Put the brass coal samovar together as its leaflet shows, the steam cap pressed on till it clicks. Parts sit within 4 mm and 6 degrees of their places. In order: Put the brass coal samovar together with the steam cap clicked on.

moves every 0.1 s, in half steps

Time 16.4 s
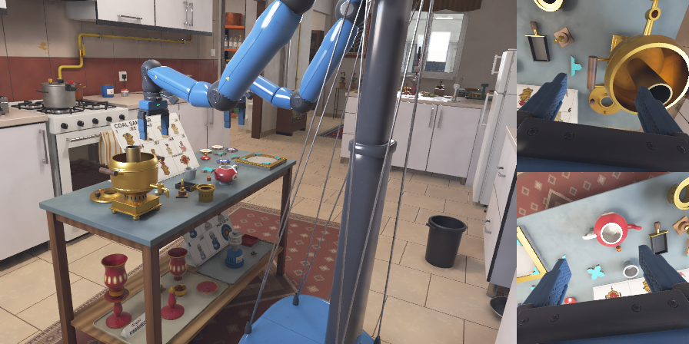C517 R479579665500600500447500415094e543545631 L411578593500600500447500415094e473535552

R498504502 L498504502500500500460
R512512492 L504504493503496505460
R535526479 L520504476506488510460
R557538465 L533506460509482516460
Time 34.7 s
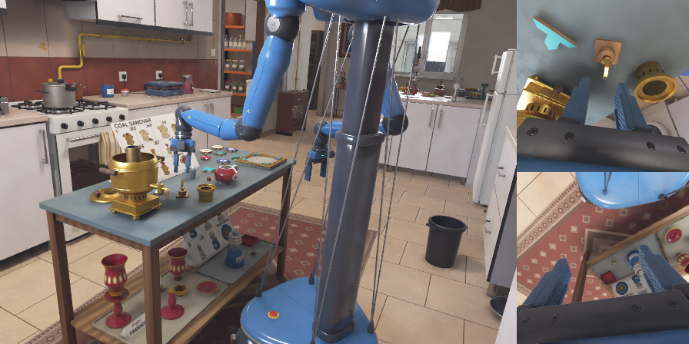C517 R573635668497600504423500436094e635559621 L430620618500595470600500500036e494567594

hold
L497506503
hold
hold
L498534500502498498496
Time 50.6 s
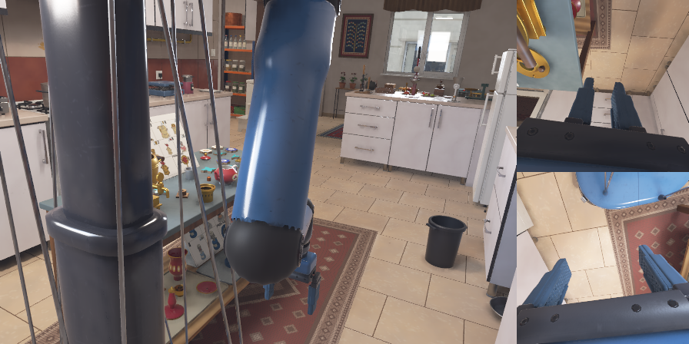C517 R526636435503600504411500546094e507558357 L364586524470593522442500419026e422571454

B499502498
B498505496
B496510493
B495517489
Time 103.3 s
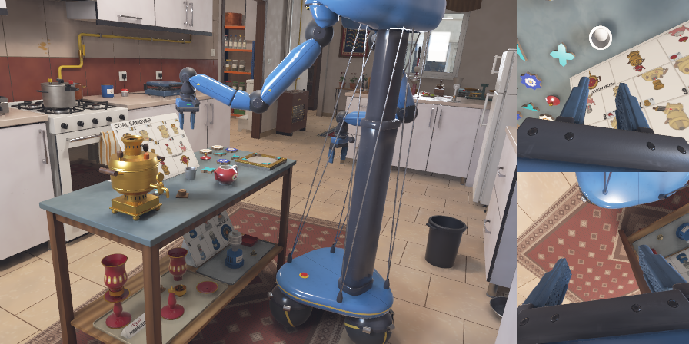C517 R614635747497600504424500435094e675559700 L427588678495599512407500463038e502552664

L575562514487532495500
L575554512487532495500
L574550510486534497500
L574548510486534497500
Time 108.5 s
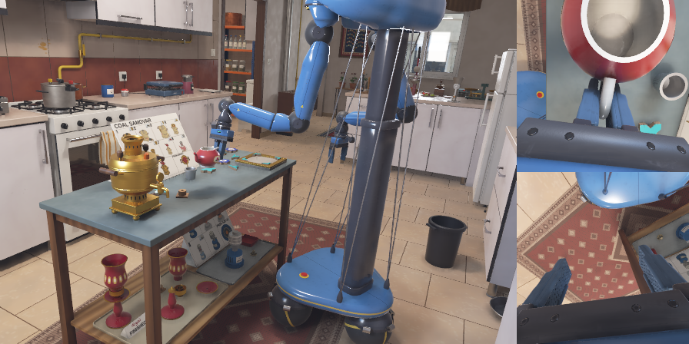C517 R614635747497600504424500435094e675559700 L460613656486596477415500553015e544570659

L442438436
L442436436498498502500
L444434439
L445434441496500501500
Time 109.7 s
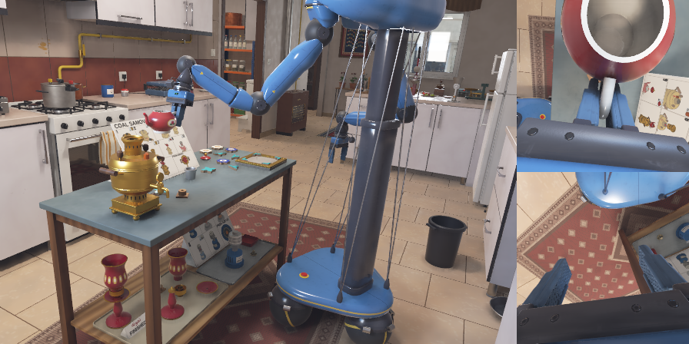C517 R614635747497600504424500435094e675559700 L423570612485595473414501552015e501550645

L433474422
L432482420500496502500
L438494427502494500500
L449508442504492499500
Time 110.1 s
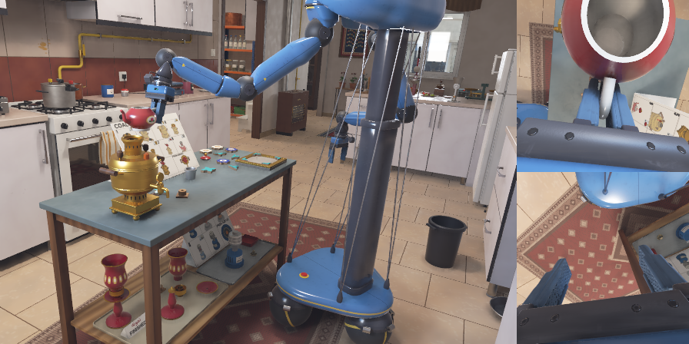C517 R614635747497600504424500435094e675559700 L409566595487596474413501548015e488534636

L467512464504494499500
L482506488502496500500
hold
hold
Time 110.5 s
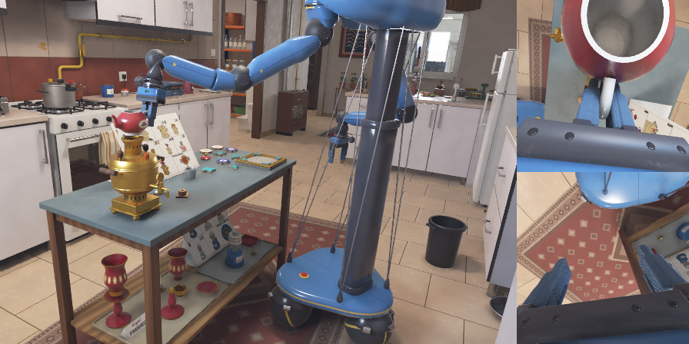C517 R613635747497600504424500435094e675559700 L405568590489597477411501546015e484527632

hold
hold
hold
L496502499
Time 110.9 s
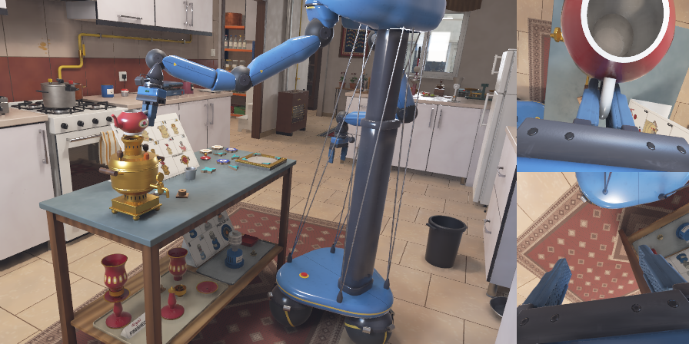C517 R614635747497600504424500435094e675559700 L405568590489597477411501546015e484527632

L496500499498500502500
hold
hold
L496502501
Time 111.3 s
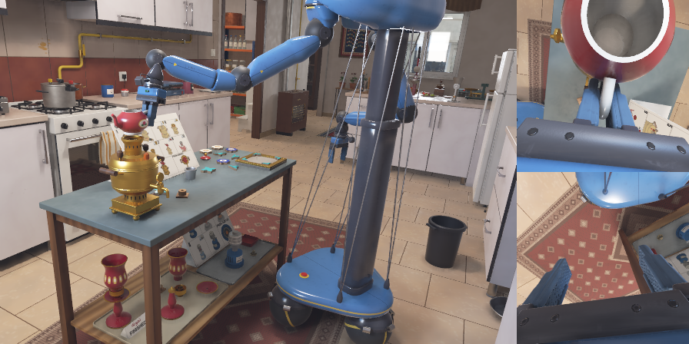C517 R614635747497600504424500435094e675559700 L405568590488596476411500546015e484527632

L496506501
L496510501498502502500
L496512499
L494510499
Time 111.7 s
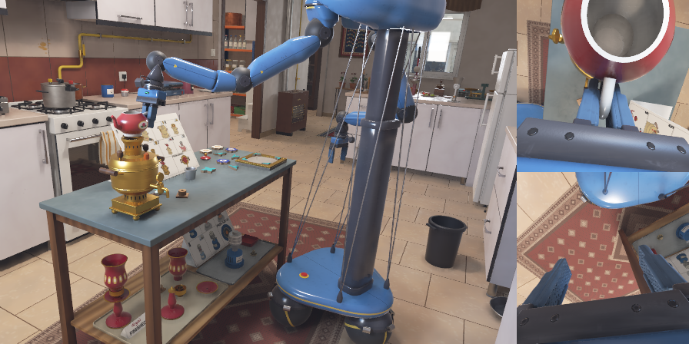C517 R614635747497600504424500435094e675559700 L405569590488596476411500547015e484528632

L496510501
L496510501
L496512501
L496512501
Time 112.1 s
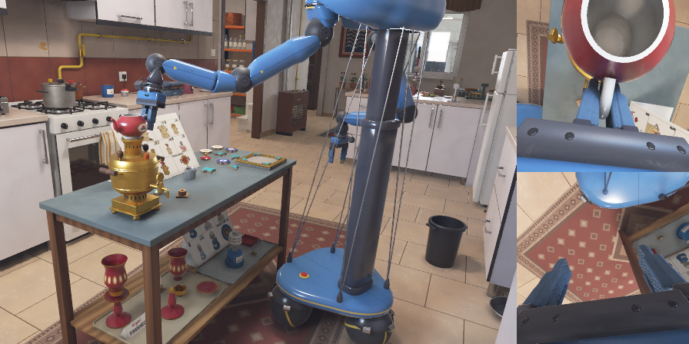C517 R614635747497600504424500435094e675559700 L405571590488596476411500546015e484528632

L498512502
L498510500
L498506500
hold
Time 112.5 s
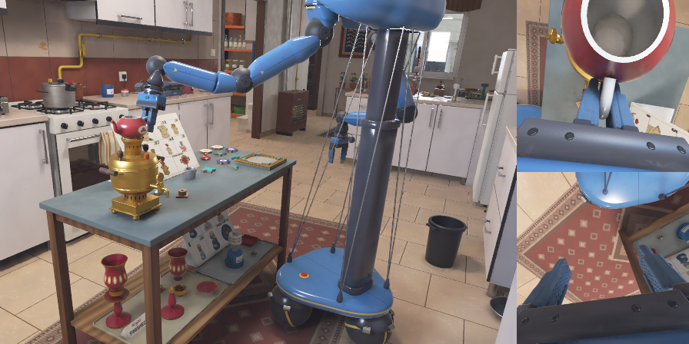C517 R614635747497600504424500435094e675559700 L405573590487596475411500547015e485528632

hold
L496506501502500500540
L496506501502500500540
L498506502500500500540
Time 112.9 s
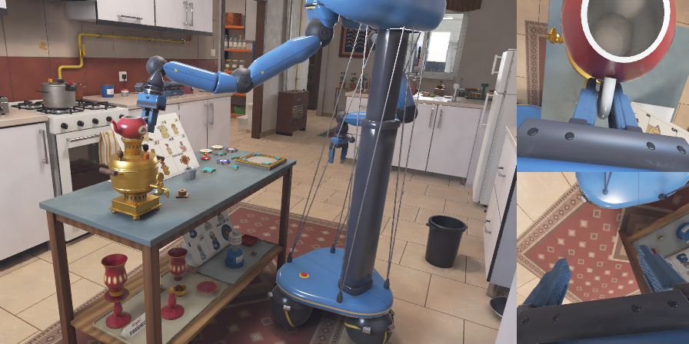C517 R614635747497600504424500435094e675559700 L405573590487596476412500547027e485528632

L496504501500500500540
L496502501500500498540
L496502501500500500529
L496504501500500500500
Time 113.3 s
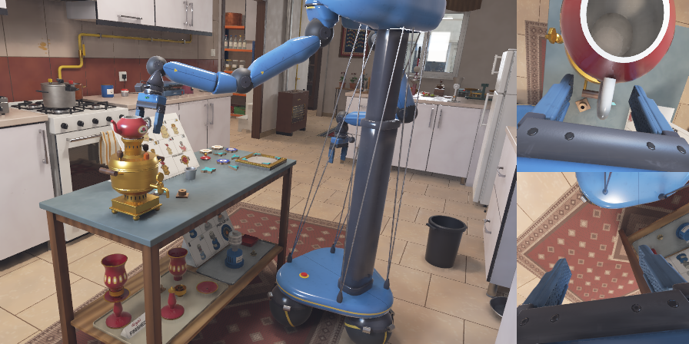C517 R614635747497600504424500435094e675559700 L405573590487596476412500547077e485528632

hold
L498498502
L499486506
L502470511
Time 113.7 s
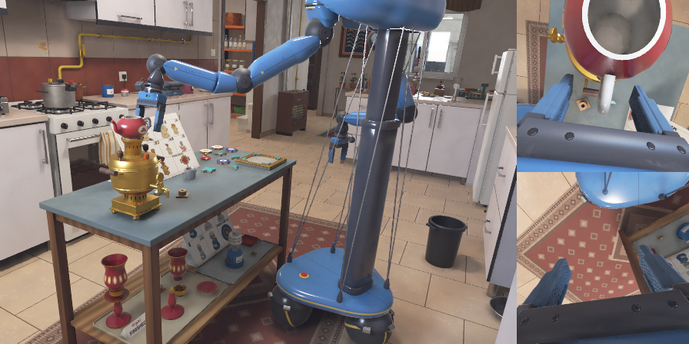C517 R614635747497600504424500435094e675559700 L405571591487596476412500547078e485528633

L503460513
L505458515500498498500
L505470515507488497500
L504488517511478494500
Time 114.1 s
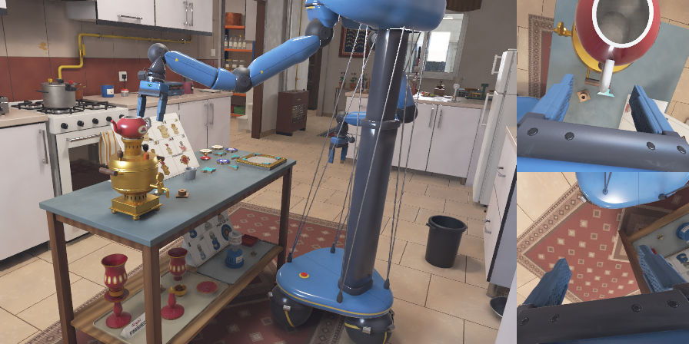C517 R614635747497600504424500435094e675559700 L407563594490597478409500541078e484528633

L507506522516474493500
L508514530518472494500
L510522537518470494500
L511526543517468496500
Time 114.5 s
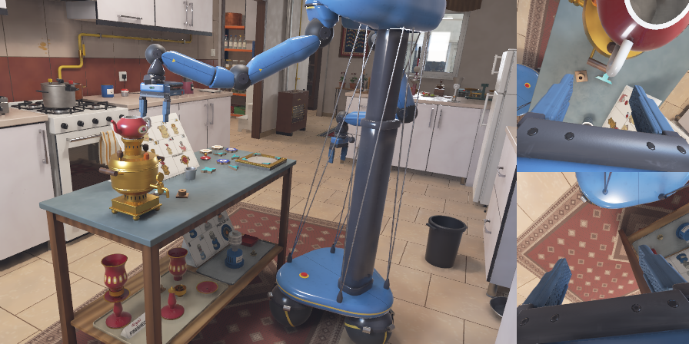C517 R614635747497600504424500435094e675559700 L410566601498599490402500520078e483525633

L514530546517468496500
L514532548517470498500
L513534552516470500500
L513538554516468500500
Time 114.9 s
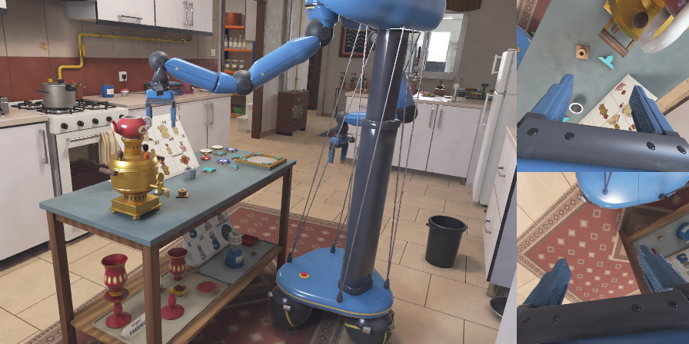C517 R614635747497600504424500435094e675559700 L414572612500600502400500496078e485531635

L515540554518468500500
L514542556518470502500
L513544560516470503500
L515546563516470503500
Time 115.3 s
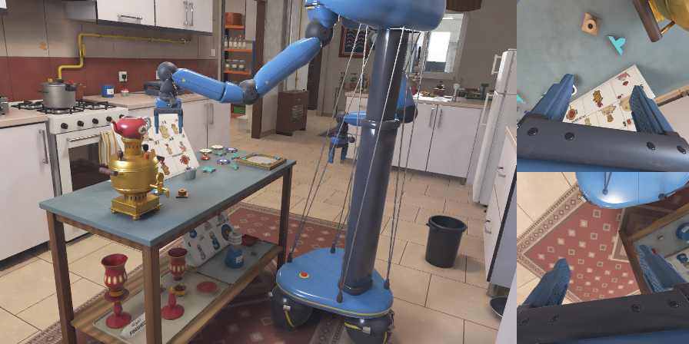C517 R614635747497600504424500435094e675559700 L418581624496599515404500472078e492540639

L515546563517470506500
L513546560517470508500
L515548563517468508500
L515548563515468507500
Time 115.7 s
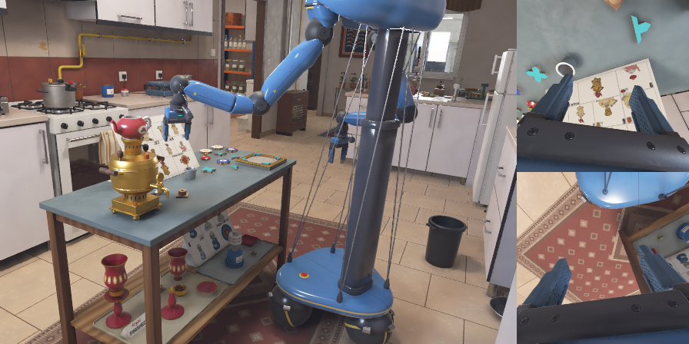C517 R614635747497600504424500435094e675559700 L422591638486596525414500449078e502551644

L515548563515470507500
L515548563514470509500
L513548560514470511500
L513548560513470513500
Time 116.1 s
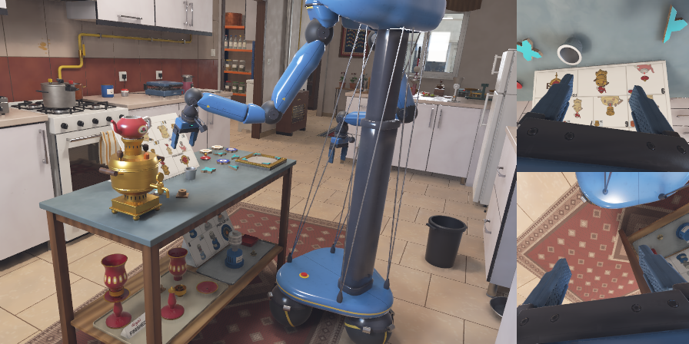C517 R614635747497600504424500435094e675559700 L425601652472591530428501431078e515560649

L513548560512470513500
L514548558512470513500
L512548556511470515500
L512548556509470514500
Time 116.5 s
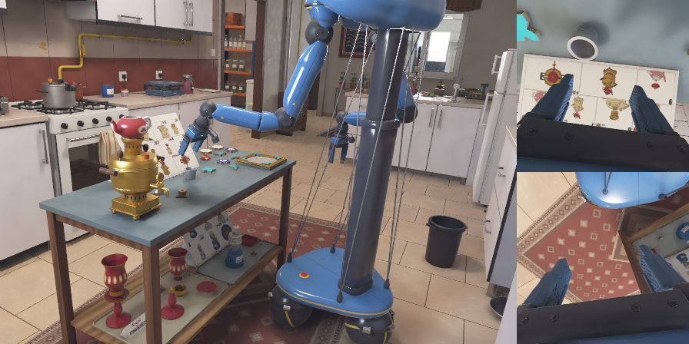C517 R614635747497600504424500435094e675559700 L429611664456585529446500416078e530567655

L510550555509470514500
L509550551509470516500
L508546541507474514500
L502538529504480511500
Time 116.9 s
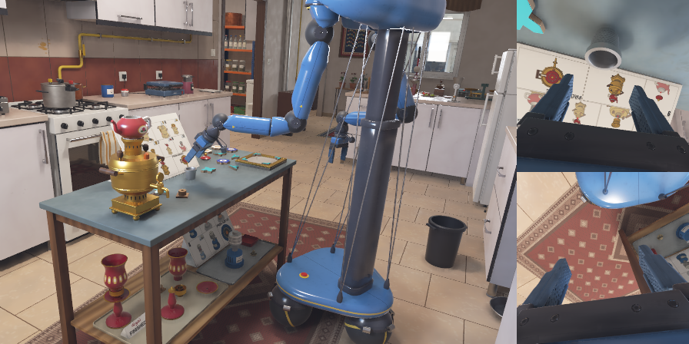C517 R614635747497600504424500435094e675559700 L431620674441578523465501406078e542569658

L499522516503488507500
hold
hold
hold
L489530502498500500500
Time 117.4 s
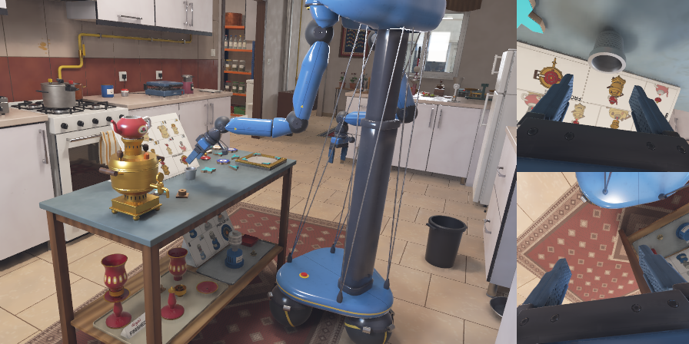C517 R614635747497600504424500435094e675559700 L431622675439576521468501405078e544570658

L481554502496500501500
L483558504
L485546505
L491528502
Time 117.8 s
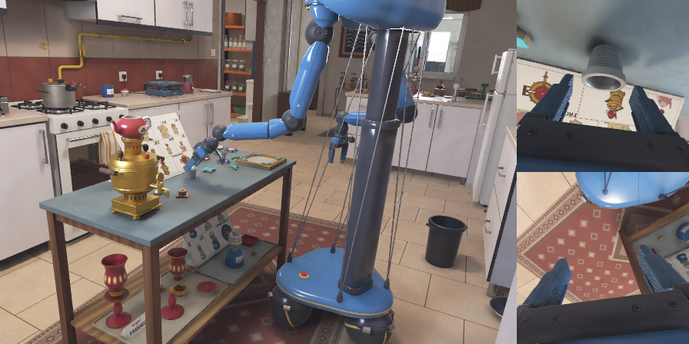C517 R614635747497600504424500435094e675559700 L428631676439576520468499405078e539569659

hold
L500504502
hold
hold
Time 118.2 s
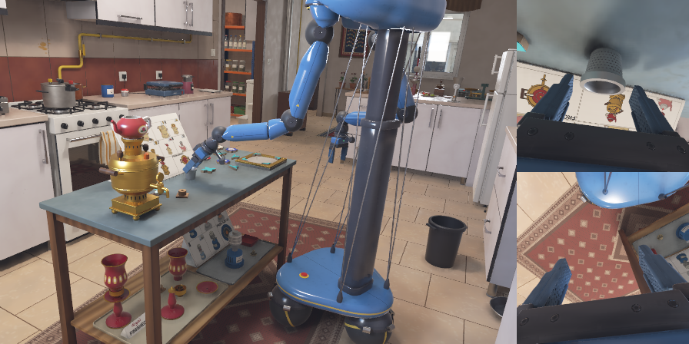C517 R614635747497600504424500435094e675559700 L428633676439576520468499405078e538569659

hold
hold
L497506503
hold
hold
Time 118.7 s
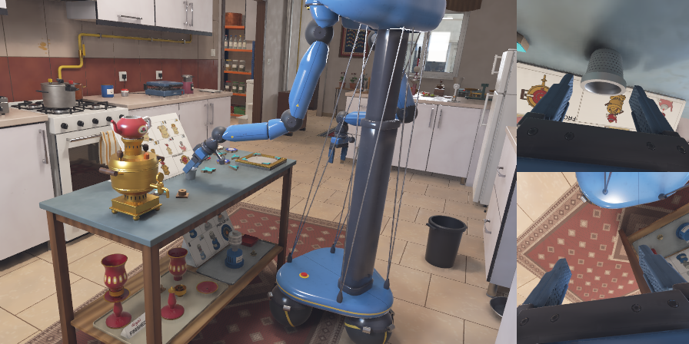C517 R614635747497600504424500435094e675559700 L428633676439576520468499405078e538569659

hold
L498504502500500500468
hold
hold
hold
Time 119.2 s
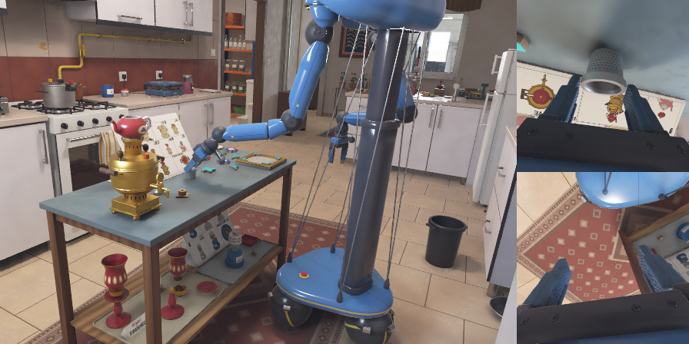C517 R614635747497600504424500435094e675559700 L428633676439576520468499405058e538569659

hold
hold
L498494502
L496476499500496500500
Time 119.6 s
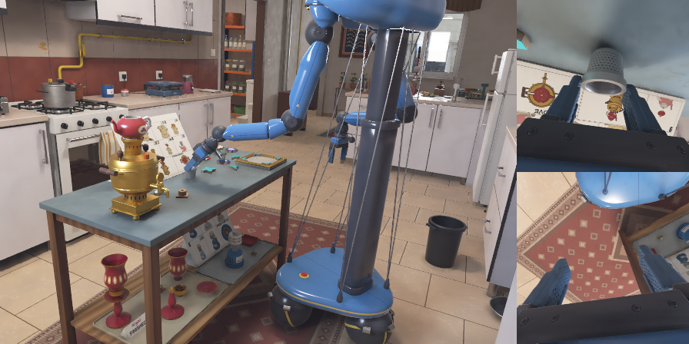C517 R614635747497600504424500435094e675559700 L428632676439576520468499405058e539569659

L492456490500494500500
L487438477500492500500
L481428465500490500500
L478424458500490498500
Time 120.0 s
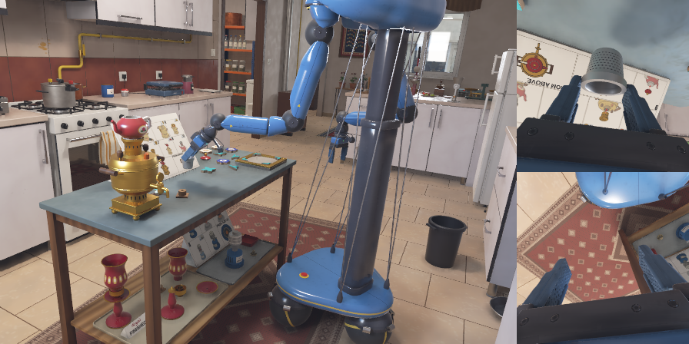C517 R614635747497600504424500435094e675559700 L425616670437576516475500403058e539569658

L476422458500492498500
L474420458498492498500
L474422458498492498500
L474422458500494498500
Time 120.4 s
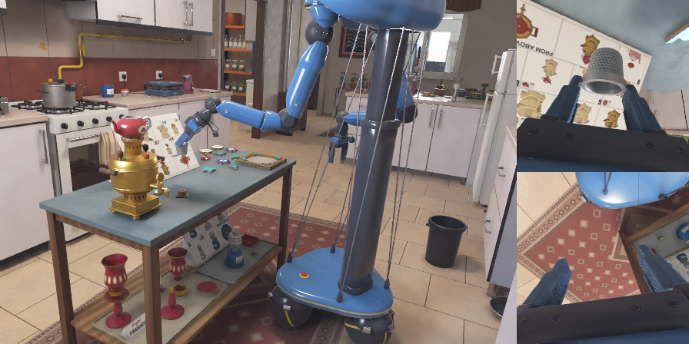C517 R614635747497600504424500435094e675559700 L420598660438577512481500402058e534568657

L476422458500494500500
L475422456498494500500
L475422456498494500500
L474422458500494500500
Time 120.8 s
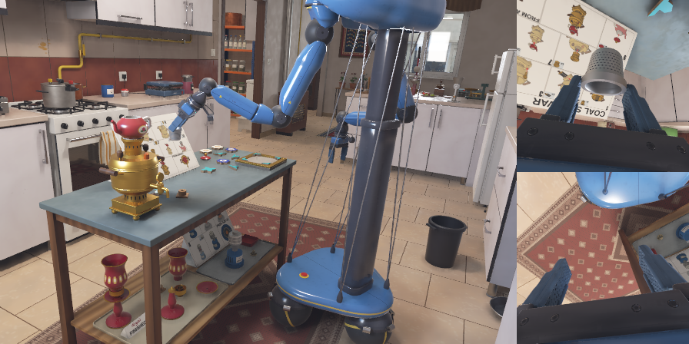C517 R614635747497600504424500435094e675559700 L415579650437577509485500401058e525565654

L476428460500494500500
L477434464500496500500
L483454474
L490482490500498502500
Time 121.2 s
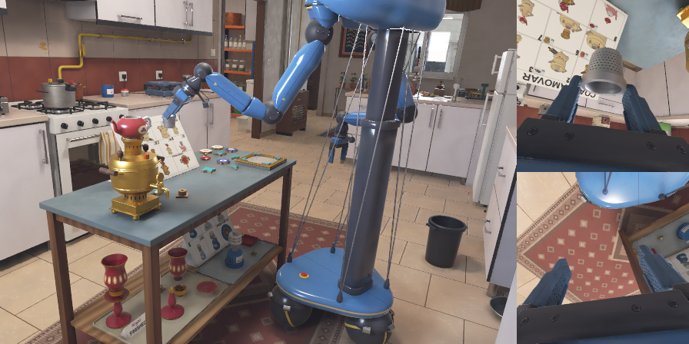C517 R614635747497600504424500435094e675559700 L412566643437577508487500401058e516561651

hold
hold
hold
R500506502 L498506502
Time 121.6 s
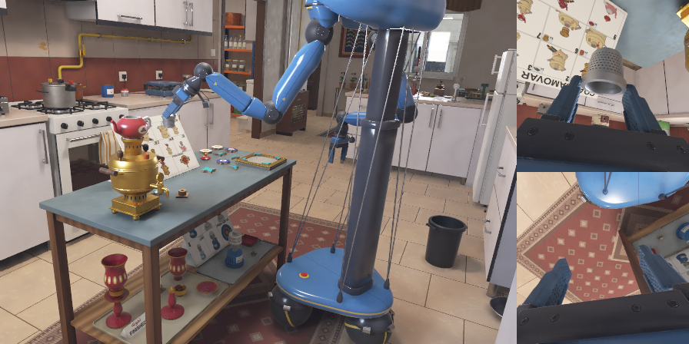C517 R614635747497600504424500435094e675559700 L411566643436577507488499401058e516561651

R500516502e523498491 L498516502e508516490
R500530502e523514491 L498530502e506530489
R500540502e524524491 L498542502e508542490
R500550502e522528493 L498550502e510546490
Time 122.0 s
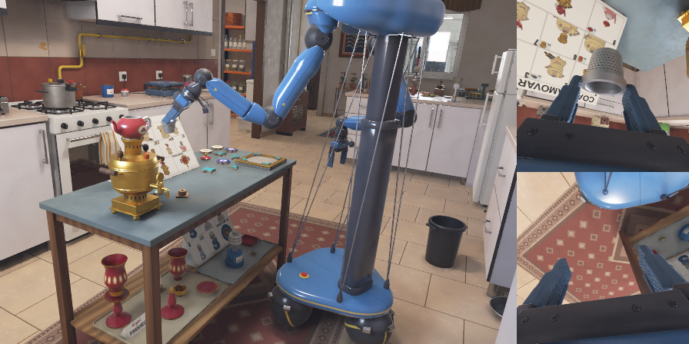C517 R614641747497600504424500435094e675565700 L411572643436577507488499401058e516566651

R500556502e520530492 L498556502e512546490
R500550502e522528493 L498550502e510544490
R500542502e523526491 L498542502e508542492
R500542502e523526491 L498540502e506542491
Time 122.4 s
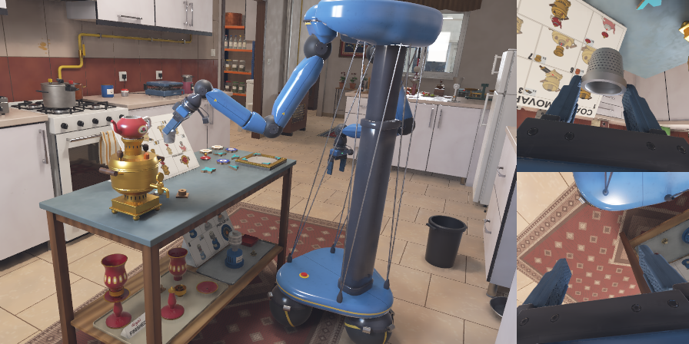C517 R614652747497600504424500435094e675574700 L411584643436577507488499401058e517575651

R500542502e522528493 L498542502e506542491
R500542502e522528493 L498542502e506542491
R500542502e522528493 L498542502e506542491
R500542502e520528492 L498542502e506542491
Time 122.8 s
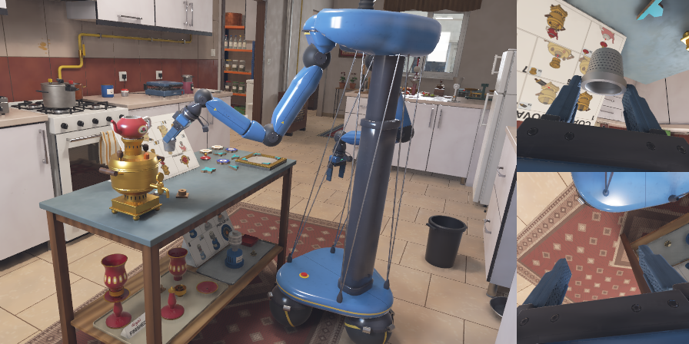C517 R614661747497600504424500435094e675583700 L411593643436577507488499401058e517584651

R500542502e520528492 L498542502e506542491
R500542502e520528492 L498542502e506542491
R500538502e523528491 L498536502e504542491
R500528502e523524491 L498526502e500536490
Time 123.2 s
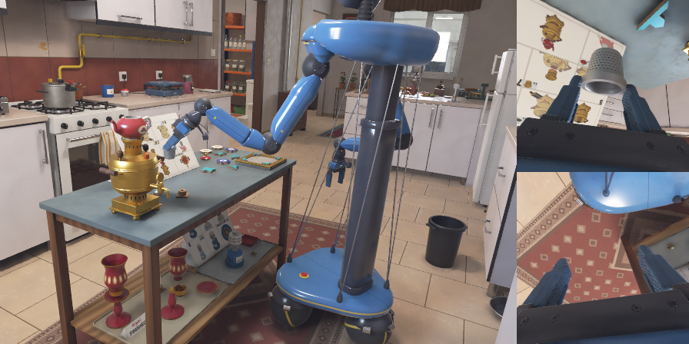C517 R614669747497600504424500435094e675592700 L411600643436577507488499401058e517593651

L498514500
hold
L500504502
hold
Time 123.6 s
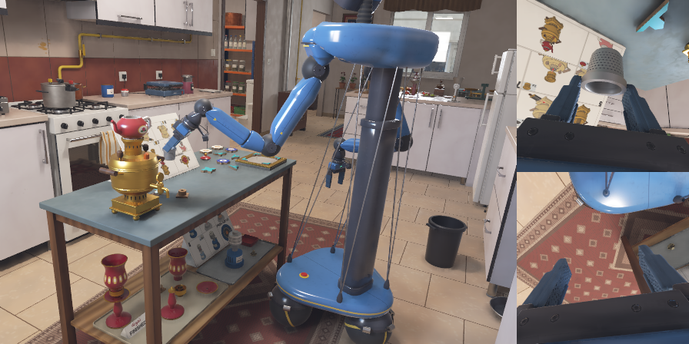C517 R614670747497600504424500435094e676594700 L412601643436577507488499401058e516595651

hold
L490480488
L482452471500498498500
L476434460500496498500
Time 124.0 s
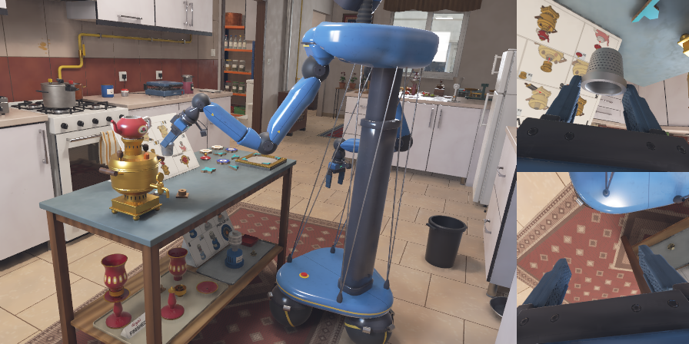C517 R614670747497600504424500435094e676594700 L409594639437577507489500401058e512593649

L475426454500492500500
L476422450500490502500
L475420447500488502500
L474420449500490502500
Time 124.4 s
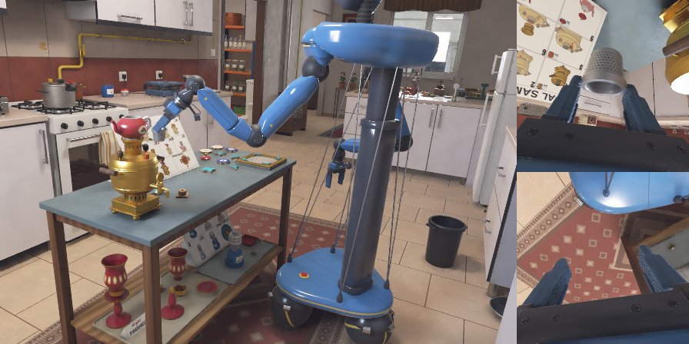C517 R614670747497600504424500435094e676594700 L404575627435576502497500400058e501584644

L474420451500494502500
L472422449
L473422447500498500500
L476424443
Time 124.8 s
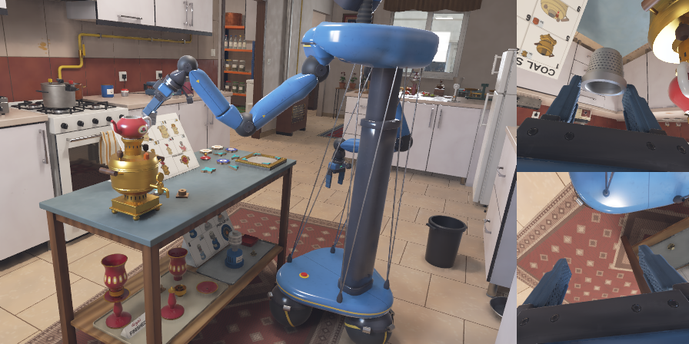C517 R614670747497600504424500435094e676594700 L399560617435576501499500400058e490572636

L476428440500496502500
L480436432500492502500
L483444420500486502500
L489458412500480502500
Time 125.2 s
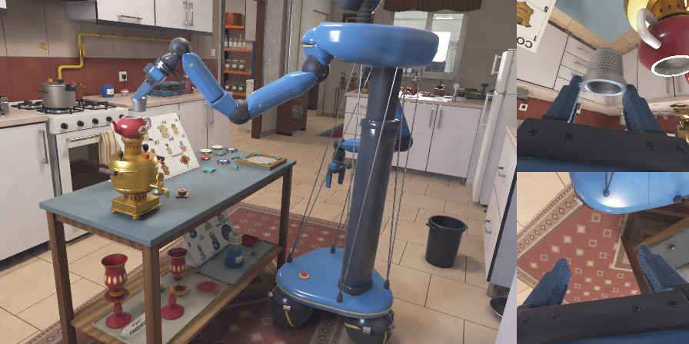C517 R614670747497600504424500435094e676594700 L395545601434575497505500400058e483558627

L494470407500474502500
L498486405498470500500
L503498411498468500500
L504512435500470498500
